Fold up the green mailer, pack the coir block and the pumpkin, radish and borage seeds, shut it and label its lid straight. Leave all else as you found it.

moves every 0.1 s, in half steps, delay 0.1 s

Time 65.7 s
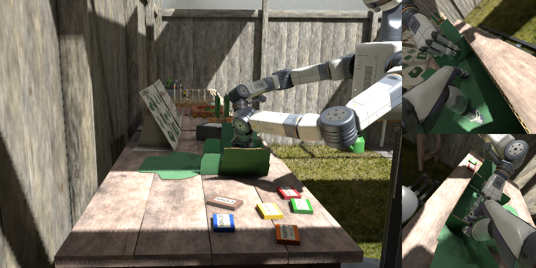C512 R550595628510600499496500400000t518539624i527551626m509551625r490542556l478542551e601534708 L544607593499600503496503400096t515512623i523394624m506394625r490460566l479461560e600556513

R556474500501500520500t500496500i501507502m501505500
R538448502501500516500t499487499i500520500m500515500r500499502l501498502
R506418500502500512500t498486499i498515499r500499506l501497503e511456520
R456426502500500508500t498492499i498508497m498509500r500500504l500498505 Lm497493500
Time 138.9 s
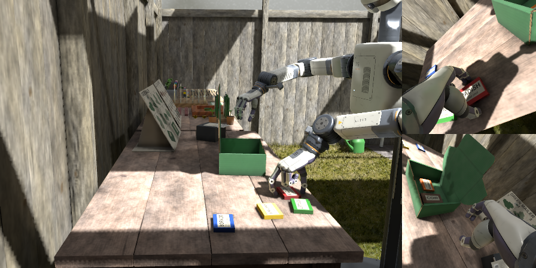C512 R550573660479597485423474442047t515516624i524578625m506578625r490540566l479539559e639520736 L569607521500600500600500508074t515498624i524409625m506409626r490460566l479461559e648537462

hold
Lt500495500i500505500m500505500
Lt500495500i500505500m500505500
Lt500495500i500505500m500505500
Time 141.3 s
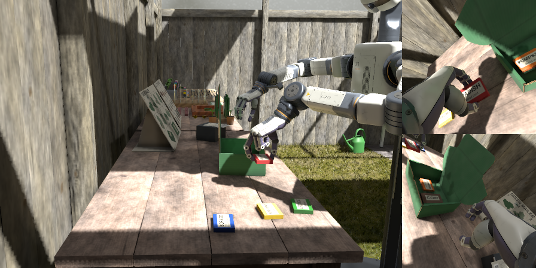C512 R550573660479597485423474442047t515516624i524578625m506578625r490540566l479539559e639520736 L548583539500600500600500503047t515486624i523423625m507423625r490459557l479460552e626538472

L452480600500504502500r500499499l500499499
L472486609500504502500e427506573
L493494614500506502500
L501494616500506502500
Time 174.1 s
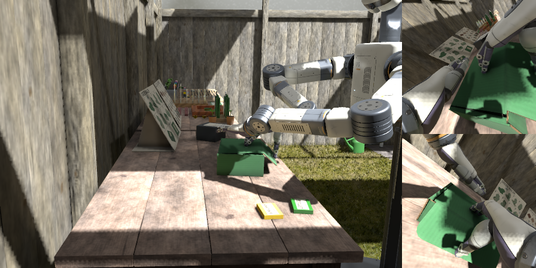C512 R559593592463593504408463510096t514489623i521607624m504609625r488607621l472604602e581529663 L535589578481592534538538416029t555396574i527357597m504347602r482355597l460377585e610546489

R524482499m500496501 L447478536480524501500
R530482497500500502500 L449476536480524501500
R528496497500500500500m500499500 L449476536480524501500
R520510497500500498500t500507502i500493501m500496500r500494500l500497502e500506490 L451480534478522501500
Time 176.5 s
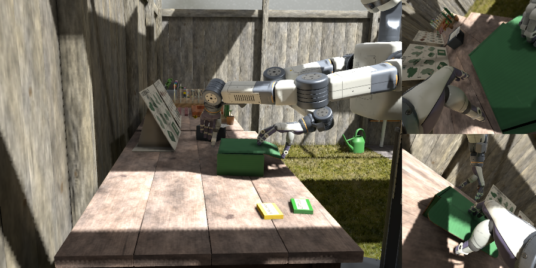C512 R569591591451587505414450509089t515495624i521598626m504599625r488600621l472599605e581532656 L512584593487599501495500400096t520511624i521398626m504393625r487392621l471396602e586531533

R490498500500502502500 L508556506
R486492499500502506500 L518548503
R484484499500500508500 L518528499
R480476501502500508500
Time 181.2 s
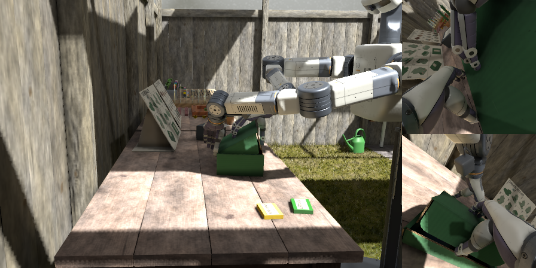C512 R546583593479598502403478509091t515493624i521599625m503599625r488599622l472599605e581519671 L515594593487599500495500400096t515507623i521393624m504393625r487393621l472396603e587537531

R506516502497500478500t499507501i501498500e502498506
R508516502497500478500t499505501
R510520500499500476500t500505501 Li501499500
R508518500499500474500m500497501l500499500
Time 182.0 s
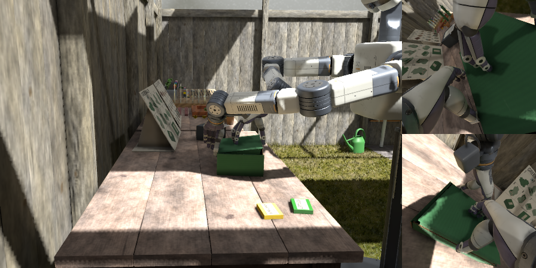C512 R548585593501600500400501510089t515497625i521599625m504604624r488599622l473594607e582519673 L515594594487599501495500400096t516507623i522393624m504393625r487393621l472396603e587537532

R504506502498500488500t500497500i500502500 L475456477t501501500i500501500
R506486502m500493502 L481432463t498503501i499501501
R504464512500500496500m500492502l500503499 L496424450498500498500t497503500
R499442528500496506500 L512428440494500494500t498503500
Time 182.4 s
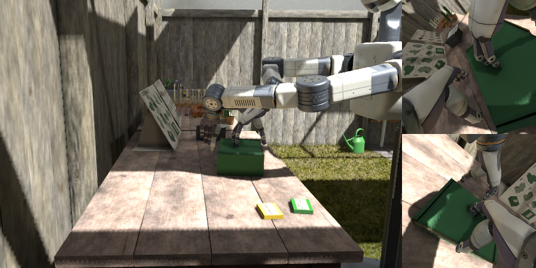C512 R549585594511599499401511510088t515496625i521598625m504600625r487599622l473597606e582519673 L511586589487599501495500400096t518509623i522394624m504393625r487393621l472396603e586532532

R496446552497492516500t500510500i500488500m500490500r500489500l500492503 L535446437492500492500
R493464572497488524500m500489499l500490504e529474585 L553468436492500492500t499502500
R493484586497486530500t500509499i500489499m500489499r500489500l500488503e538482594 L563488436492498492500
R492494588497484534500t500508500i500496500m500495500r500490500l500496500 L563494438492498490500
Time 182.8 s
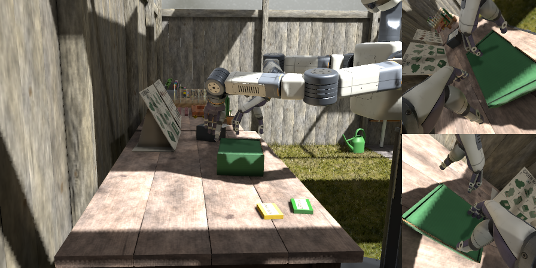C512 R548575603501600498400502505071t515503625i521589626m504589626r488591622l473590609e585514685 L517575577491600496495496400096t516512623i522394624m504393625r487393621l472396603e588527517

R492498588497484536500t500508499i500495500m500495500r500496500l499500499 L552496450492498490500
R492498590497484534500t500503500i500495500m500496500r500495500l499503498 L539498466492500490500
R492498592497484534500t500503500l499504498 L525500479494500492500
R492500590497484534500t500502500l499501498e584518593 L510500490
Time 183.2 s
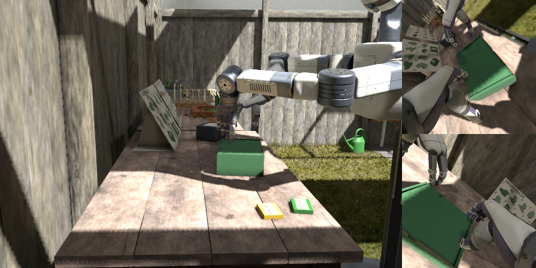C512 R545574621477597495403477494055t515512624i521582625m504582625r488583622l473582611e596515705 L528574566497600491496491401096t515512623i522394624m504393625r487393621l472396603e594526504

R493500586497484536500t500509499i500496500m500498499e589516586 L502500496
R493498578497484536500t500502500i500498500m500499500
R495500566497484536500t500499500i499500500m500501500
R496500552497484536500i500502500m500501500
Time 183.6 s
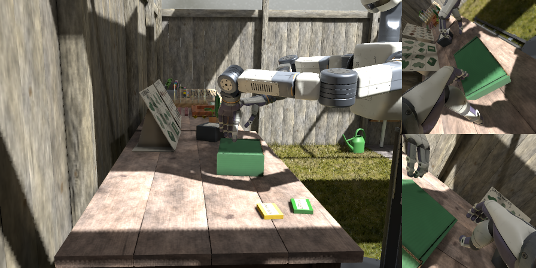C512 R543573638455589489413454484047t515517624i521579625m504579625r488581622l472583609e614519723 L530574565499599490495490401096t515513623i522394624m504393625r487393621l472396603e594526503

R499502534497488528500
R499502514499494514500
R498500502500498504500
hold
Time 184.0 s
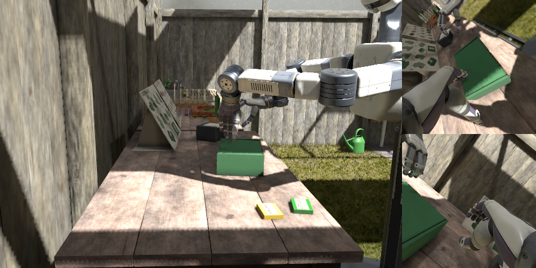C512 R542573645441579483424439478052t515514624i521580625m504580625r488581622l472583609e625524729 L530574565499599490495490401096t515513623i522394624m504393625r487393621l472396603e594526503

hold
R499500520500504502500t500506500i500494500m500495500r500494500l500493500
R498500542500510506500t500512500i500488500m500489500r500488500l500487500
R501502570498512508500m500489500
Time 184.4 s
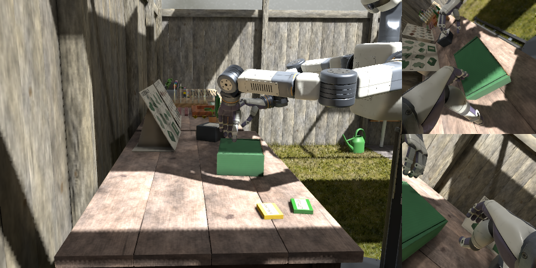C512 R542573646440579483425438478050t515515624i521579625m504579625r488580622l472582609e625524730 L530574565500599490495490401096t515513623i522394624m504393625r487393621l472396603e594526503

R507500586498512508500t500504499i500499500m500500501r500495499l500496500e561490526
R512502595500512506500t501513497i499494499m500498500r500498499l500498500
R514502595500514506500t500502500i500498500m500499500r500499500
R510506596500514506500t501511498i500492499m500494499
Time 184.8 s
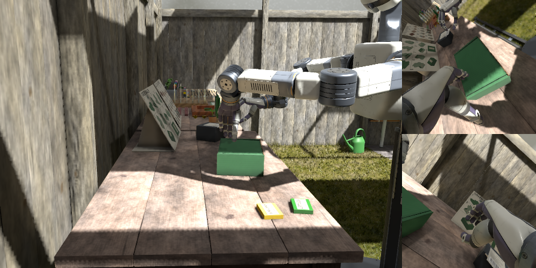C512 R542573662435575488426434485031t515526623i521571625m504572625r488570621l472571609e637522735 L530574565499599490495490401096t515513623i522394624m504393625r487393621l472396603e594525503

R502504594498512508500t499495501i500500501m500497500
R496506594498512508500t500505499i500497499
R492506594500512508500t499494502i500503501
R488506588500510506500
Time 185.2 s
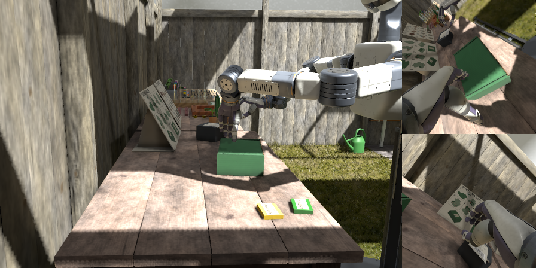C512 R543574679431572492428431492021t516530623i521566625m504568625r488569622l472570609e649521738 L530574565500599490495490401096t515513623i522394624m504393625r487393621l472396603e594526503

R487506578500508504500
R488508562i500501500
R490506542t500499500
R495502522
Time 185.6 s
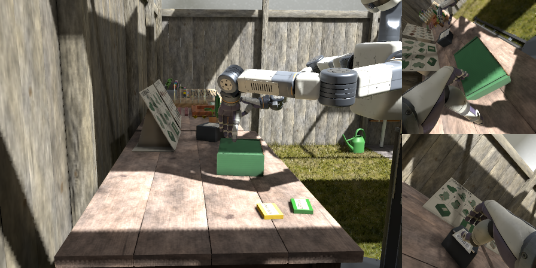C512 R541575698428570497430428496026t515527625i521568626m504568625r488569622l472570609e653520739 L530574565500599490495490401096t515513623i522394624m504393625r487393621l472396603e594526503

R498500508
hold
hold
hold
R502516498500506512500
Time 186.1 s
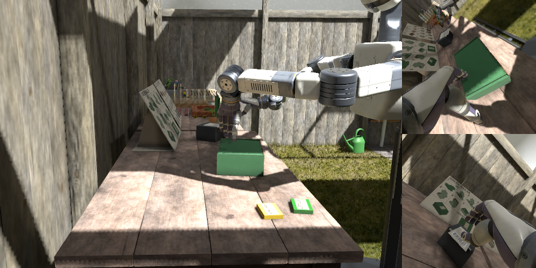C512 R540575701428570497430428496027t515526625i521568625m504568625r488569622l472570609e654519739 L530574565500599490495490401096t515513623i522394624m504393625r487393621l472396603e594526503

R504532498501512522500
R506550494501514528500
R506556496501514528500e439536484
R500560500501514528500
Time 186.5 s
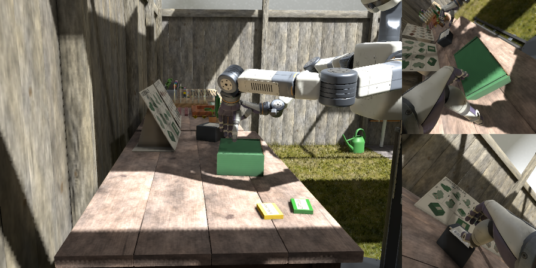C512 R540580701420560502440420500027t515526625i521568625m504568625r488569622l472570609e648523738 L530574565499599490495490401096t515513623i522394624m504393625r487393621l472396603e594526503

R488552506501514528500
R476540511501512524500
R465518517501508518500
R467506519502506508500
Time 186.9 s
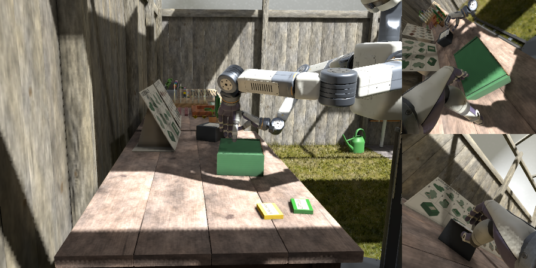C512 R538590702411544510456410505027t515526625i521568625m504568625r488569622l472570609e635533733 L530574565499599490495490401096t515513623i522394624m504393625r487393621l472396603e594526503

R475502515
hold
hold
hold
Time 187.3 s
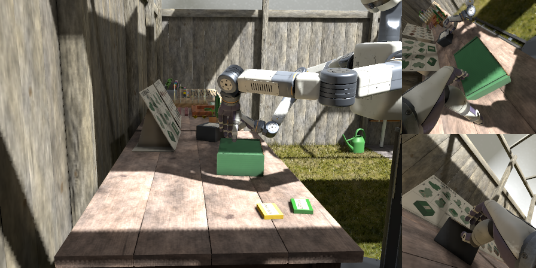C512 R533591705410541512460409505027t515526625i521568625m504568625r488569622l472570609e632535731 L530574565499599490495490401096t515513623i522394624m504393625r487393621l472396603e594526503

Rt500506500i500495500m500495500r500494500l500495500
hold
Rt500506500i500494500m500495500r500494500l500495500
Rt500505500i500494500m500495500r500494500l501495500
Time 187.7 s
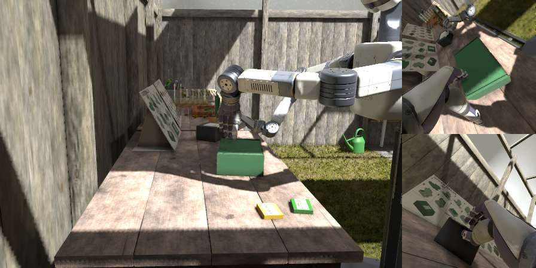C512 R533591705410541512459409505019t515530625i521564626m504564625r488564622l472567609e632535731 L530574565500599490495490401096t515513623i522394624m504393625r487393621l472396603e594526503

Rt500505500i500494500m500495500r500494500l501495500
Rt500505500i500494500m500495500r500494500l500495500
Rt500505500i500494500m500495500r500494500l500495500
Rt500505500i500494500m500495500r500494500l500495500
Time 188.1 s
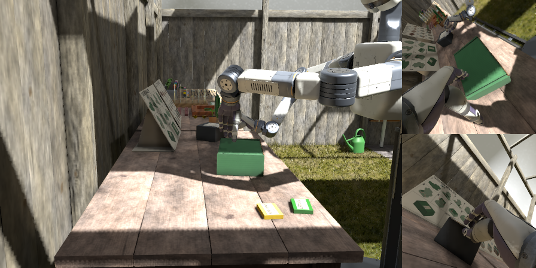C512 R533591705410541512459409505006t515536625i521557626m504558625r488557622l472560609e632535731 L530574565500599490495490401096t515513623i522394624m504393625r487393621l472396603e594526503

Rt500506500i500494500m500495500l500495500
Rt500503499i500498499m500499500r500495499l500493500
Rt501509497i499495498m500499499
Rt502515494i499492496m500497498r500497499
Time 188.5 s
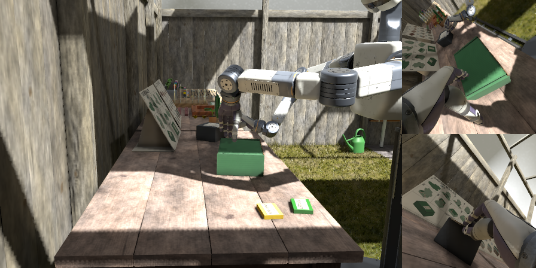C512 R533591705410541512460409505000t515539625i521554626m504554626r487551622l472553609e632535731 L530574565499599490495490401096t515513623i522394624m504393625r487393621l472396603e594526503

R498502500t502519492i499489495m500496497
Rt502517493r501497499
R500496500i499488496m500496498r501496498l500499500
R500488500
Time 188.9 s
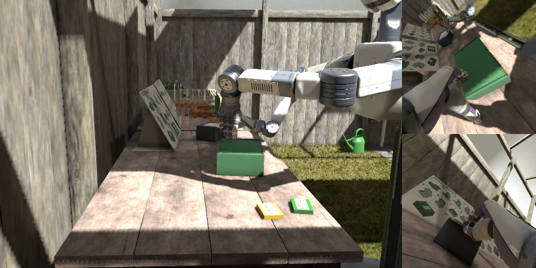C512 R533591705409541513460409505000t515542624i521554626m504554624r487551622l472551609e632535731 L530574565499599490495490401096t515513623i522394624m504393625r487393621l472396603e594526503

R500476500
R502468498i499488495r500498499
R504460498
R504452498
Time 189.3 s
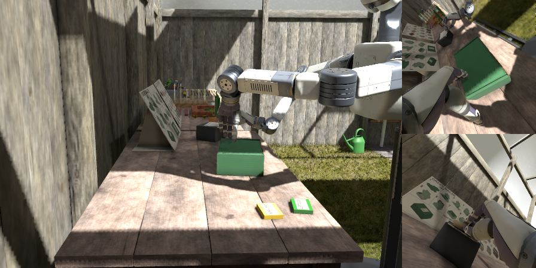C512 R533586704410541512459409505000t515543623i521553626m504553625r488548621l472550609e634533732 L530574565500599490495490401096t515513623i522394624m504393625r487393621l472396603e594526503

R500440500
R498428500
R494428504
R486438507
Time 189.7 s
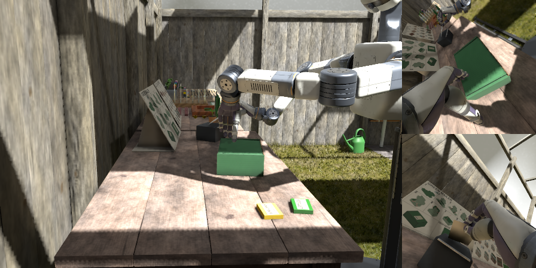C512 R533573704410541513459409505000t515543623i521553626m503554625r487548621l472550609e639528735 L530574565500599490495490401096t515513623i521394624m504393625r487393621l472396603e594526503

R484458509
R490480506
hold
Rt501514495m501495498
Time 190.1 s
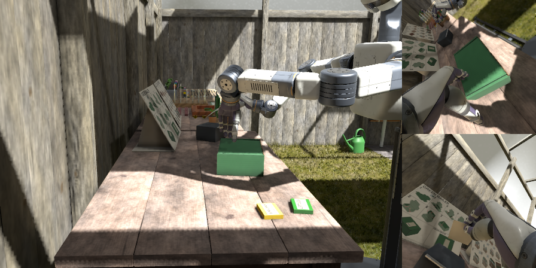C512 R531566706410541512459409505000t515543623i521553626m503554625r487548621l472550609e643525736 L530574565500599490495490401096t515513623i522394624m504393625r487393621l472396603e594526503

hold
R498498500500498502500
R482486501500496502500
R468474497500492502500e486490497
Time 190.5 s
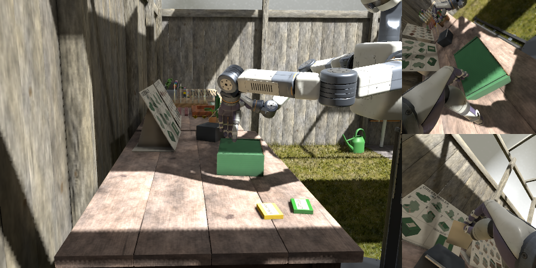C512 R531566706409541512460409505000t515543624i521553626m504554625r487548621l472550609e643525736 L530574565500599490495490401096t515513623i522394624m504393625r487393621l472396603e594526503

R479464471500490502500
R506466442500490502500
R539480424502492502500
R557492418502492502500
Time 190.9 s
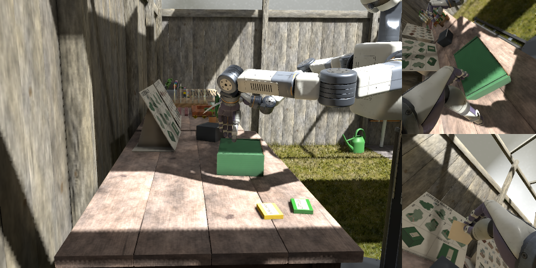C512 R528559698408539506461408502000t515543624i521553626m504554625r487549621l472550609e641523736 L530574565500599490495490401096t515513623i522394624m504393625r487393621l472396603e594526503

R561500414500490502500
R552502410500488504500
R538502403500490504500
R528502397502490502500e453518482
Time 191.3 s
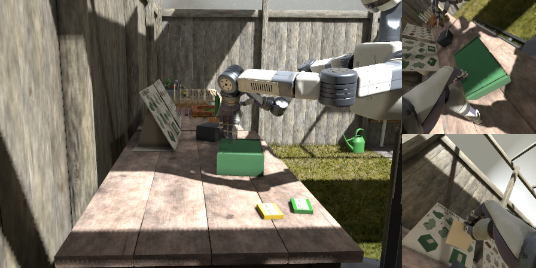C512 R540559680407537500463407499000t515543624i521553626m504554625r487549621l472550609e642524736 L530574565499599490495490401096t515513623i522394624m504393625r487393621l472396603e594526503

R518502395502490502500e441522476
R508500394500490502500e435524471
R500502394500490502500e428530461
R494500396500490502500e426528455
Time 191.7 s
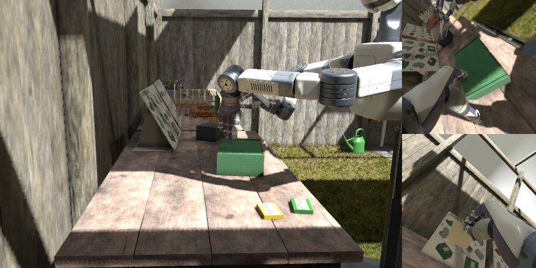C512 R543559658407536494464407496000t515543624i521553626m504554625r487549621l472550609e631529731 L530574565500599490495490401096t515513623i522394624m504393625r487393621l472396603e594526503

R490502396502488502500e428530449
R490502394502488502500e428532441
R496508394500490502500e430534437
R500510394500490502500e435536431
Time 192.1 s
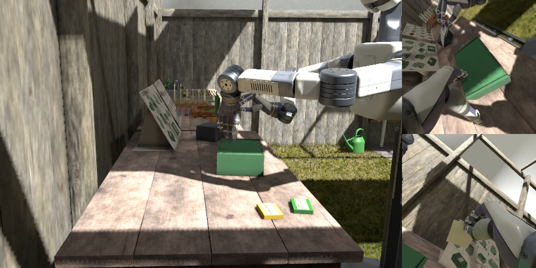C512 R542559637407534487466406493000t515543624i521553626m504554625r487549621l472550609e616535722 L530574565500599490495490401096t515513623i522394624m504393625r487393621l472396603e594526503

R504516396500490502500e441536430
R510520396502490502500e449538428
R514522406502490502500e459536432
R515522419500490502500e468532441
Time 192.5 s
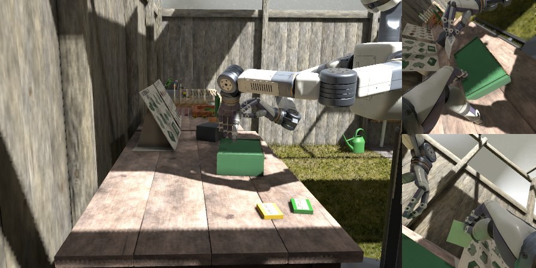C512 R543563615408533481468406490000t515543624i521553626m504554625r487549621l472550609e604542707 L530574565500599490495490401096t515513623i522394624m504393625r487393621l472396603e594526503

R515520437500490502500e478524455
R510516456500490502500e487514469
R507510476
R502504492
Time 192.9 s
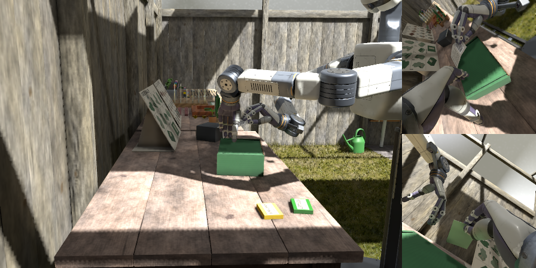C512 R545566603408532475470405488000t515543624i521553626m504554625r487549621l472550609e599548698 L530574565500599490495490401096t515513623i522394624m504393625r487393621l472396603e594526503

hold
Rt502513495
hold
R500500500
R500502500500500502500
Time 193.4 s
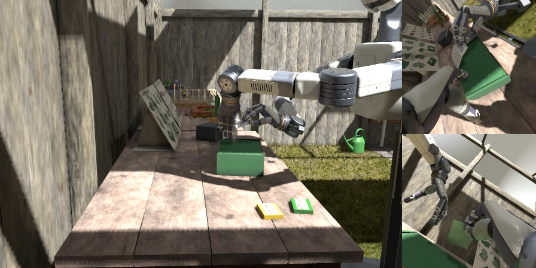C512 R545567603409532475470405488000t515543624i521553626m504554625r487549621l472550609e598548697 L530574565500599490495490401096t515513623i522394624m504393625r487393621l472396603e594526503

R502508500494502502500
R504516500488506502500
R506524498482510499500
R506528498480512501500
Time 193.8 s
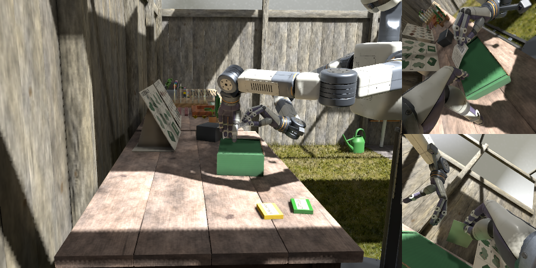C512 R546568603408530475471405492000t515543624i521553626m504554625r487549621l472550609e599550696 L530574565500599490495490401096t515513623i522394624m504393625r487393621l472396603e594526503

R504526498480510501500
R504522500482508501500
R502512500
R502504500496502500500
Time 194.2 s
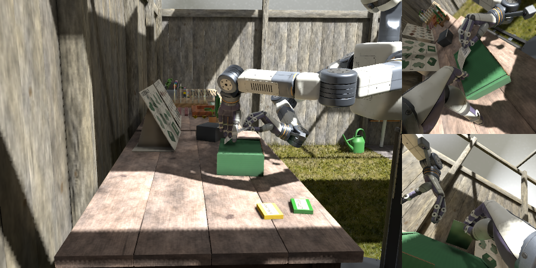C512 R547573603406527478471404505000t515543624i521553626m504554625r487549621l472550609e600558691 L530574565500599490495490401096t515513623i522394624m504393625r487393621l472396603e594526503

R500498500500502500500
R500500500
hold
R500504500 L502500512
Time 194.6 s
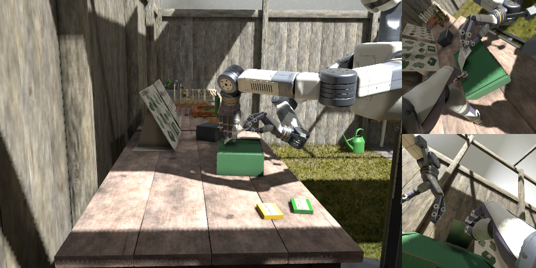C512 R547573603406526479471405509000t515543624i521553626m504554625r487549621l472550609e601559690 L530574565500599490495490401096t515513623i522394624m504393625r487393621l472396603e594526503

R502508500 L503504536
R502514500e498500496 L503506564
R502518500500500498500 L504510588
R500518500498500494500 L504518596
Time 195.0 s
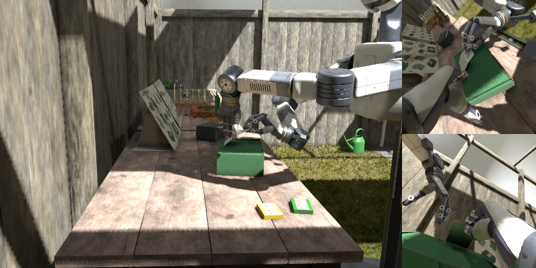C512 R547575603406526479471405509000t515543624i521553626m504554625r487549621l472550609e601560689 L530575571500599490495490401096t515513623i521394624m504394625r487393621l472396603e593526506

R500518500498500490500 L507532586
R500510500 L508542560
R500504500500500496500 L507544532
L504536512
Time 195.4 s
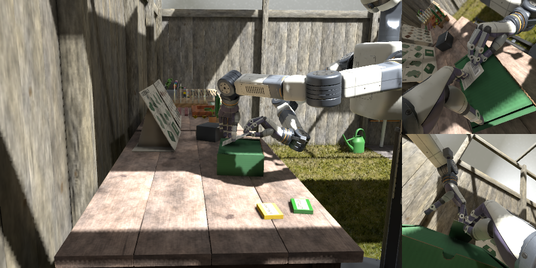C512 R547578603407530479467406510000t515543624i521553626m504554625r487549621l472550609e601560689 L532580588500599489495489401096t515513623i521394624m504394625r487393621l472396603e589528517

L502524504
L502516502
L500512500
L500512498
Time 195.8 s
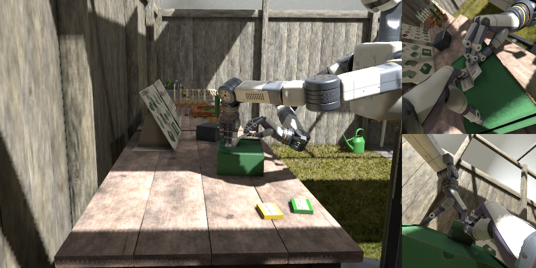C512 R547579603407531479466406510000t515542624i521553626m504553625r487549621l472550609e601560689 L532585590500600490495490401096t515513623i521394624m504394625r487393621l472396603e589531518

hold
hold
R498498500500500498500t501509497i500491497m500496498 Lm499499501
R498496500500500496500t500503499i500497499m500499499
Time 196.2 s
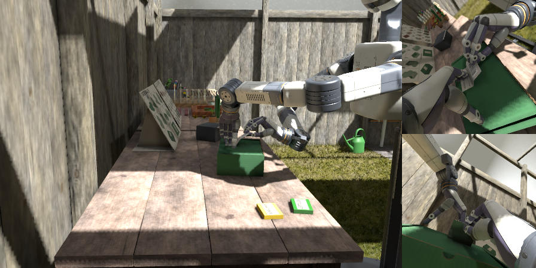C512 R547578603407531479466406510000t515542624i521553626m504553625r487549621l472550609e601560689 L532586590499600491495491400096t515513623i521394624m505394625r487393621l472396603e589532518

R498494500500500496500t500499500i500501500m500501500r500501500l500501500
R500494500500500496500t500497500i500504500m500503500r500504500l500504500 Lm499498501
R498494500500500494500t500495500i500507500m500505500r500506500l499505500
R500496500498500494500t501488500i500514500m500510500r500514501l499514500
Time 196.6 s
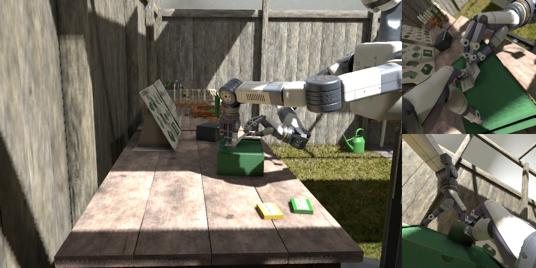C512 R547577603408533479464407510000t514540624i521554626m504555625r487550621l472551609e601560690 L532586590499600492495492400096t515512623i521394624m504395625r487393621l472396603e589532517

R506500500498500490500t501487500i500509500l500511500
R516502499498498488500t501488499r500509501l500509500
R524502499t502492499r500504500l501506500 Lm499497500
R532500497t502498499e502504498
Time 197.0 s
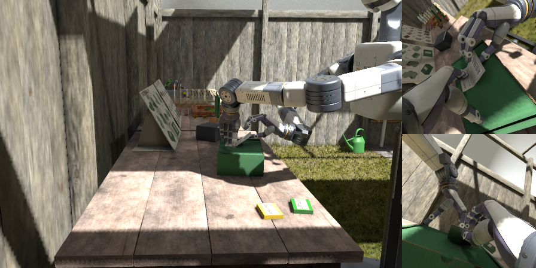C512 R548577603410538478459409510021t514528624i521565626m504564625r487562621l472563609e602559691 L532586590499600492495492400096t515512623i521394624m504394625r487393621l472396603e589532517

R542498496t502502500i500499500l501502500e502508494
R548496494500500500500t502504500e504512492
R558498492t502505500e510520492 Lm498503502
R564498493t501505500e514524491 Lm499504502
